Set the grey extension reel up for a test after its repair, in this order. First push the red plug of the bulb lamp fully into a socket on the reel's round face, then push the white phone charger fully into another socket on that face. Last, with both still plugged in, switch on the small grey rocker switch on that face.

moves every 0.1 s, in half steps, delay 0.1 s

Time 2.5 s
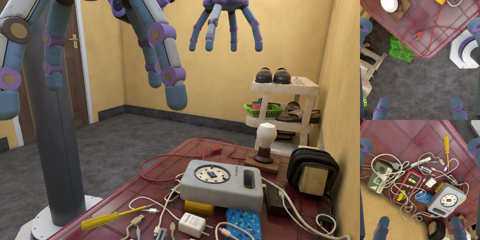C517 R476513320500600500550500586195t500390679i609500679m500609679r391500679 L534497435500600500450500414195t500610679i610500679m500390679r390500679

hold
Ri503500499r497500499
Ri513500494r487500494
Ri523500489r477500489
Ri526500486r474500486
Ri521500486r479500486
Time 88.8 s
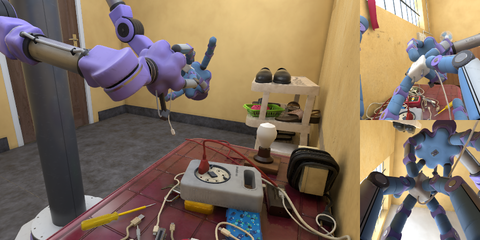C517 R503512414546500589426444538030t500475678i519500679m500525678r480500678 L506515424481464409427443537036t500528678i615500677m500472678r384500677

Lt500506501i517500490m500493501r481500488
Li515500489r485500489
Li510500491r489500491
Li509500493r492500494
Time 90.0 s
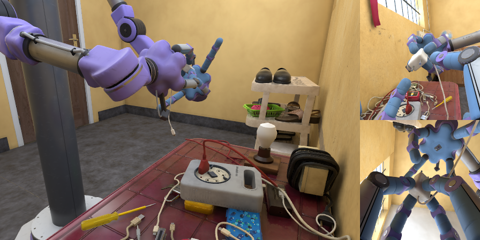C517 R503513414546501589427444538030t500475678i519500679m500525678r480500678 L507519432482466408428441536056t500538679i646500658m500462679r354500658

R538538458458504520500 L491536525515500512500
R544544450450508524500 L490532516517500513500
R548548444446510525500 L489528511517500513500
R550552445443510526500t500517491i475500484m500475486r524500485 L490524508515500512500
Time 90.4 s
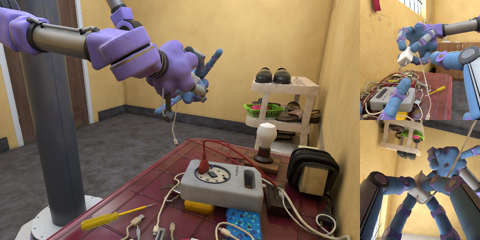C517 R511521406546530583435447555030t500475678i519500679m500525678r480500678 L506527437484474405433432530056t500538679i646500658m500462679r354500658

R551552447441512526500t500519490i472500482m500472484r527500483 L493520504510500509500
R551548447440512525500t500521488i470500479m500469481r529500480 L495514503507500506500
R547548448442514524500 L498508501
R546546452444514523500r529500481
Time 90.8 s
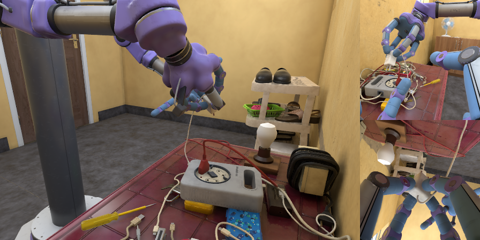C517 R521534394542568560448464578029t500475678i519500678m501524678r481500678 L504531438486481403438425524056t500538679i646500658m500462679r354500658

R538544456449514522500
R535538462454514517500
R527532470460512512500
R521526477466508510500
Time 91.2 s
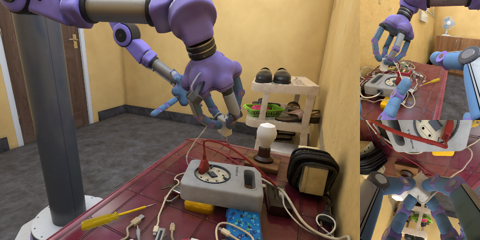C517 R529543383535590528460487591029t500476678i519500678m501524678r481500678 L504532438486481403438425524056t500538679i646500658m500462679r354500658

R507528481480504505500
R491536485
R481540485
R482536483t500515492i477500486m499476487r522500487
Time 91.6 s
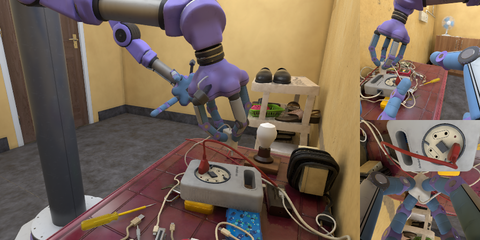C517 R531550378531594513463499593029t500476678i519500678m501525678r481500678 L504532438486481403438425524056t500538679i646500658m500462679r354500658

R482530483t500514493i478500487m499478488r520500488
R484524483t500515492i477500486m499477487r522500487
R489518489t500514493i478500487m499478488r520500488
R492512492
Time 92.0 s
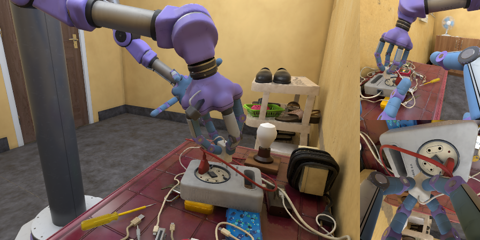C517 R527556374531594513463500593030t500475678i519500679m501525678r481500678 L504532438486481403438425524056t500538679i646500658m500462679r354500658

Rt500517491i475500484m499475486r523500486
Rt500519490i472500482m499472484r526500484
Rt500521488i470500479m499469481r529500481
hold
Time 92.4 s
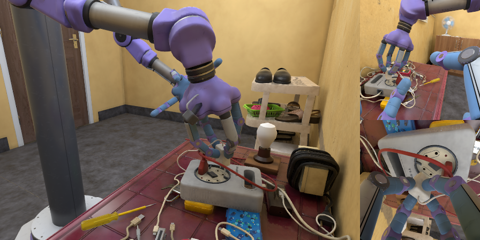C517 R526557373531594512463500593029t500475678i519500679m501525678r481500678 L504532438486481403438425524056t500538679i646500658m500462679r354500658

hold
hold
hold
hold
